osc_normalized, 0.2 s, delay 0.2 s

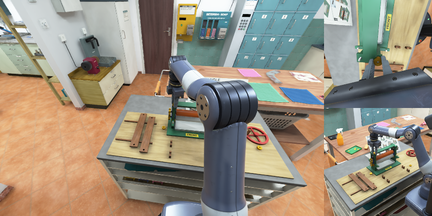R 562 168 226, -1 0 -100, -93 -38 1, 23. Base. Camera 25 165 662, 75 10 -66, 14 -99 0

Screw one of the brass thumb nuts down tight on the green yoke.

[0.000, 0.002, 0.000, -0.001, -0.001, -0.230, 0.74, 0.000, 0.000, 0.000]
